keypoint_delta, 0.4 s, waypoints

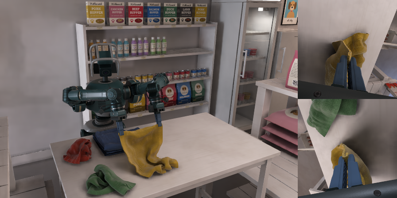R -140 625 1261, 18 93 -32, -47 36 81, 4. L 64 624 1373, 18 93 -33, 42 -37 -83, 4. Base. Camera 1723, 0 33 95, 100 -1 0

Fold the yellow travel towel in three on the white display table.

R492439518502492485508492477 L496438510508493489512492480
